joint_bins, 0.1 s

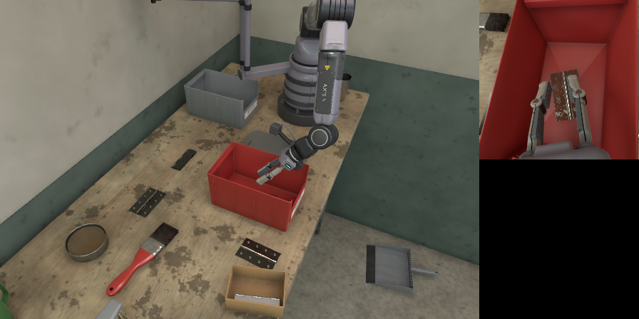R joints 24 61 92 -64 50 -35, 383 -322 108, -29 -62 -73, -90 43 -1, 22. Camera 1002 -596 763, -71 24 -66, 32 95 0

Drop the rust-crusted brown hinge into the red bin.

128 128 128 128 128 128 62
